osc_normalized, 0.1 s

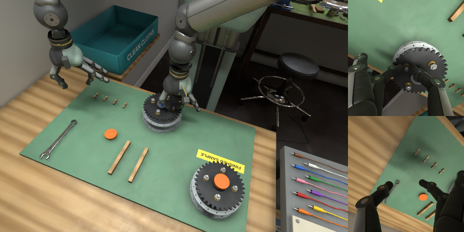R 466 -391 145, -1 0 -100, -64 77 0, 58, tips 0 -39 145, 23 103 129, 0 37 146, -23 101 131. L 387 -51 100, 0 0 -100, 52 -85 0, 8, tips 0 15 144, 23 -87 141, 0 -11 145, -23 -86 142. Base. Camera 869 65 626, -64 -15 -76, -34 94 10

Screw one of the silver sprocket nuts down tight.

[0.000, 0.000, 0.000, 0.000, 0.000, 0.000, 0.08, 0.000, 0.000, 0.000, 0.000, 0.000, 0.000, 0.000, 0.000, 0.000, 0.000, 0.000, 0.000, 0.001, -0.005, 0.007, -0.005, 0.000, 0.020, 0.87, 0.000, 0.020, 0.007, 0.000, 0.000, 0.000, 0.000, -0.025, 0.007, 0.000, 0.012, 0.006, 0.000, 0.000, 0.000]
